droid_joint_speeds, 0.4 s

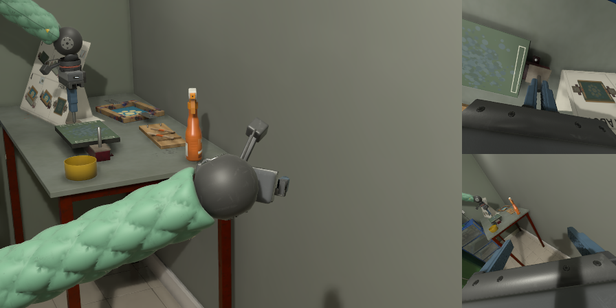R joints 19 26 4 91 93 -81 124, 817 -335 243, 34 90 -27, 91 -39 -13, 110. L joints 3 92 -39 92 -89 54 -161, 509 816 85, 0 0 -100, -32 95 0, 9. Torso joints 757. Base. Camera 583 -1395 639, 18 93 -31, 98 -19 -1

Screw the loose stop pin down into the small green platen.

[0.00, 0.00, 0.00, 0.00, 0.00, 0.00, 0.00, 0.00, 0.00, 0.00, 0.00, 0.01, -0.02, 0.01, -0.13, 1.00, 0.000, 0.000, 0.000, 0.000]
